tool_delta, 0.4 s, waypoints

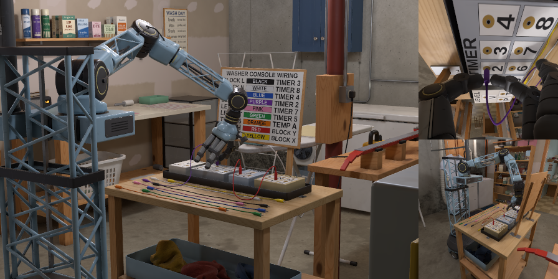R 31 517 2610, -30 94 18, -65 -6 -76, 10, tips 0 -20 159, 30 96 176, 0 14 164, -30 96 176. Base. Camera 607, 0 16 99, 100 1 0

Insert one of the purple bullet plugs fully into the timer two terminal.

R489502490507517496490t500506499i500529481m500495496r500529481 B500500500
